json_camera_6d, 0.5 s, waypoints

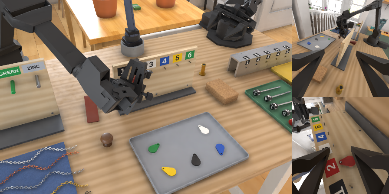R -4 -53 748, 37 -31 88, -31 85 43, 44. L 233 -209 830, -71 63 -31, -70 -57 43, 66. Camera 558, 1 -77 -64
{"right": {"position": [-0.004, -0.053, 0.748], "rotation": [0.877, 0.428, -0.218, -0.309, 0.850, 0.427], "gripper": 0.044}, "left": {"position": [0.233, -0.209, 0.830], "rotation": [-0.090, -0.525, -0.846, -0.698, -0.573, 0.430], "gripper": 0.066}}

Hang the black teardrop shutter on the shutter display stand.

{"right": {"position": [0.046, 0.018, 0.709], "rotation": [0.870, 0.135, -0.474, -0.162, 0.987, -0.017], "gripper": 0.049}, "left": {"position": [0.233, -0.209, 0.830], "rotation": [-0.091, -0.525, -0.847, -0.698, -0.573, 0.430], "gripper": 0.066}}
